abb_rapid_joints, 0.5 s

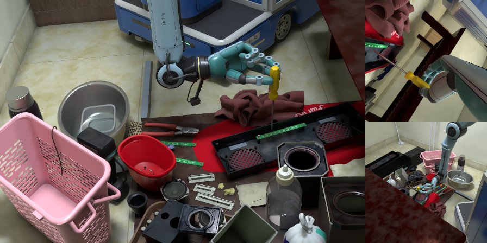R joints -42 84 44 46 -93 -90 -85, 471 545 241, -14 99 1, -99 -14 -3, 17, tips 18 39 147, 28 73 149, 7 73 149, -12 52 66, -26 49 61. Camera 1322 1165 1002, -50 -58 -65, -70 71 -10
MoveAbsJ [-41.9,83.8,43.6,45.9,-93.2,-89.9,-85.1], vmax, fine, tool0;
g_MoveTo 16.5;
Set_thumb [18.4,38.8,147.5];
Set_index [28.1,73.3,149.4];
Set_middle [7.5,72.9,149.0];
Set_ring [-11.9,51.5,66.3];
Set_little [-26.2,49.4,61.0];

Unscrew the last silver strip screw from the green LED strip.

MoveAbsJ [-50.0,78.9,52.4,53.2,-63.7,-91.4,-95.6], vmax, fine, tool0;
g_MoveTo 1.6;
Set_thumb [23.1,68.6,135.7];
Set_index [25.3,54.9,142.5];
Set_middle [6.9,59.7,142.8];
Set_ring [-12.1,51.8,66.0];
Set_little [-25.3,48.6,61.7];
